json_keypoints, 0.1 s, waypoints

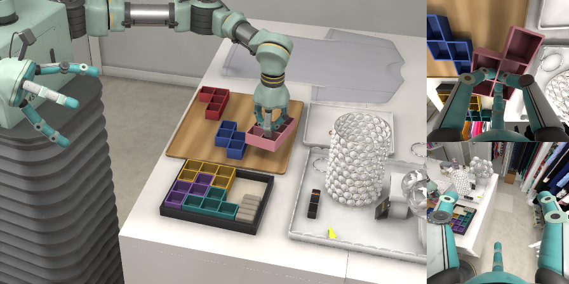R 407 -264 440, 88 26 -39, 13 -93 -33, 142, tips 0 -82 147, 71 41 147, -71 41 147. L 600 271 92, 0 -1 -100, 76 65 -1, 3, tips 0 5 145, 10 -5 146, -11 -6 145. Base. Camera 1025 -1025 1059, -33 73 -59, 91 41 -1
{"right": {"points": [300.6, -295.4, 487.0, 396.3, -188.5, 467.2, 417.0, -339.9, 413.2], "thumb": [0.0, -81.8, 146.7], "index": [70.7, 40.8, 146.7], "middle": [-70.7, 40.8, 146.7]}, "left": {"points": [600.1, 271.3, 211.7, 608.7, 278.2, 91.7, 590.8, 263.1, 91.8], "thumb": [0.0, 5.1, 145.0], "index": [10.2, -4.9, 145.6], "middle": [-11.5, -5.6, 145.2]}, "base": [0.0, 0.0, 0.000]}

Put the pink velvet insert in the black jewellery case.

{"right": {"points": [300.5, -295.4, 487.1, 396.1, -188.5, 467.3, 416.9, -339.9, 413.4]}, "left": {"points": [600.0, 240.6, 213.6, 609.9, 240.0, 93.6, 590.1, 237.4, 93.6], "thumb": [0.0, -1.5, 140.9], "index": [-3.7, 2.2, 137.6], "middle": [0.3, -0.8, 139.2]}, "base": [-0.4, -0.8, 0.000]}
